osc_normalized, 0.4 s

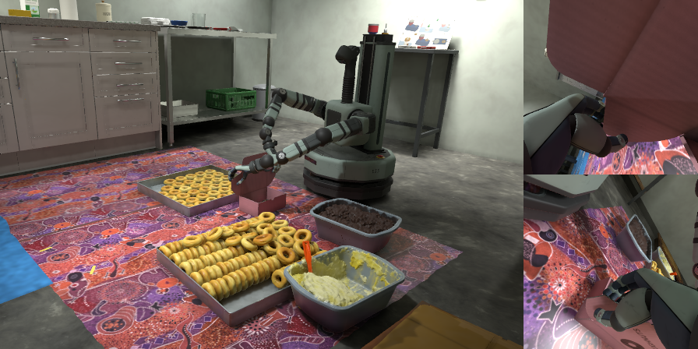R 485 8 167, 10 -3 -99, -29 96 -6, 22, tips 13 23 104, 18 57 105, 4 58 105, -10 59 102. L 749 132 168, 42 -16 -89, -60 69 -41, 22, tips 13 -23 104, 18 -56 105, 3 -58 105, -11 -58 102. Base. Camera 1368 1926 834, -37 -87 -31, -92 38 4

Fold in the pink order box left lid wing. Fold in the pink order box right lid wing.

[0.000, 0.000, 0.000, 0.000, 0.000, 0.000, 0.65, -0.001, 0.026, -0.001, 0.000, -0.032, 0.000, 0.000, -0.031, 0.002, 0.000, -0.025, 0.000, 0.000, 0.000, 0.000, 0.000, 0.000, 0.000, 0.66, -0.001, -0.013, 0.007, 0.000, 0.033, 0.005, 0.000, 0.027, 0.006, 0.004, 0.022, 0.000, 0.000, 0.000, 0.000]
